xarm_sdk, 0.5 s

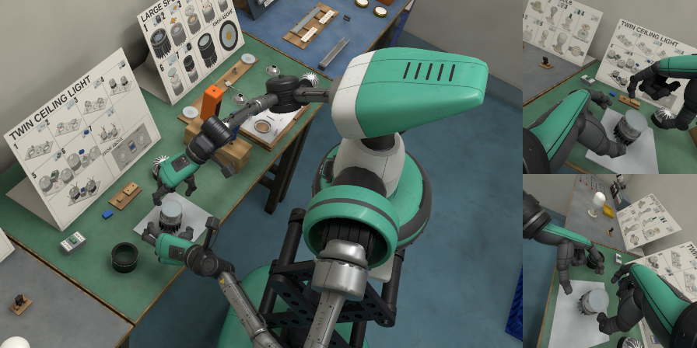R 447 87 128, -1 1 -100, 70 71 1, 43, tips 15 7 118, 15 87 119, 7 43 74, -10 41 66, -21 39 60. L 431 147 82, 28 -77 -58, -94 -34 -1, 80, tips 15 1 124, 24 -94 126, 7 -94 125, -10 -40 66, -21 -39 59. Base. Camera 208 972 1384, 3 -64 -77, -95 -26 18
right.set_servo_cartesian([446.7, 86.9, 128.2, 179.7, -0.9, 135.3])
right.set_gripper_position(377)
right.move_thumb(14.8, 7.4, 118.2)
right.move_index(14.9, 86.6, 119.3)
right.move_middle(6.6, 43.5, 73.7)
right.move_ring(-10.4, 40.7, 65.5)
right.move_little(-21.2, 39.4, 59.5)
left.set_servo_cartesian([431.2, 147.4, 81.5, -179.3, -54.6, -70.8])
left.set_gripper_position(707)
left.move_thumb(14.8, 1.0, 124.3)
left.move_index(23.8, -93.9, 125.5)
left.move_middle(6.8, -93.8, 125.3)
left.move_ring(-9.7, -39.9, 65.6)
left.move_little(-21.1, -39.2, 59.1)
base.move(0.0, 0.0, 0.0)

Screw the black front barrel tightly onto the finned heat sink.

right.set_servo_cartesian([446.8, 86.9, 131.9, 179.7, -0.8, 135.3])
right.set_gripper_position(468)
right.move_thumb(16.3, -0.7, 122.3)
right.move_index(18.3, 95.3, 124.4)
right.move_middle(5.1, 50.4, 96.9)
right.move_ring(-10.5, 40.7, 65.6)
right.move_little(-21.6, 39.0, 59.5)
left.set_servo_cartesian([431.1, 147.5, 81.6, -179.3, -54.6, -70.8])
left.move_thumb(14.8, 0.9, 124.3)
left.move_index(23.7, -94.1, 125.5)
left.move_middle(6.7, -94.0, 125.3)
left.move_ring(-9.7, -40.1, 65.1)
left.move_little(-20.9, -39.2, 58.9)
base.move(0.1, -0.1, 0.0)
